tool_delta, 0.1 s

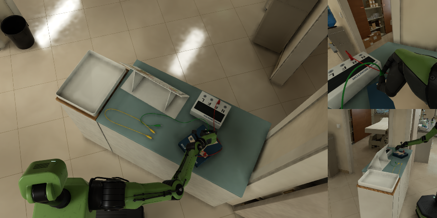R 318 1608 544, 1 73 68, 100 -2 0, 2, tips 18 34 107, 19 57 108, 7 45 65, -10 43 57. Base. Camera 2526, 3 92 39, 100 -3 0

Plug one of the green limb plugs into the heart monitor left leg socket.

R494499503503501495498t500503499i501496498m500500500r500500500 B500500500
